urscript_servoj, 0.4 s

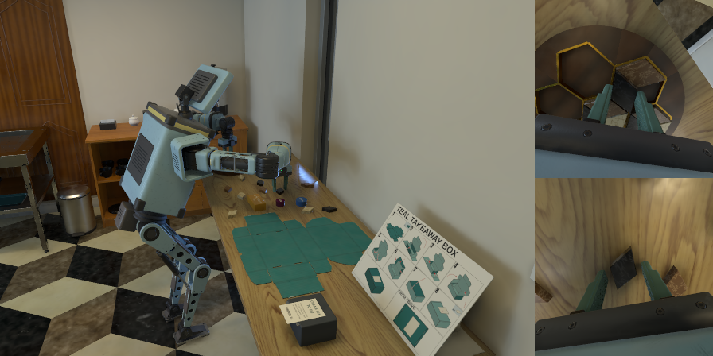R joints 119 57 -99 109 -91 84 -32, 479 -290 25, 0 0 -100, -99 10 0, 52. L joints 107 49 -81 121 87 -96 -2, 428 208 47, -1 1 -100, 95 30 0, 35. Torso joints 410. Base. Camera -517 -1827 880, 47 79 -40, 86 -51 0
servoj([2.0781, 0.9887, -1.7201, 1.9080, -1.5828, 1.4626, -0.5502]) # right
rq_move(135) # right
servoj([1.8756, 0.8605, -1.4114, 2.1055, 1.5097, -1.6694, -0.0348]) # left
rq_move(175) # left
set_torso([0.410])
set_base([0.000, 0.000, 0.0000])

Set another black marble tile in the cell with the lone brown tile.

servoj([2.0721, 0.9886, -1.7215, 1.9071, -1.5882, 1.4568, -0.5496]) # right
servoj([1.8615, 0.8623, -1.4183, 2.1099, 1.4934, -1.6583, -0.0330]) # left
rq_move(197) # left
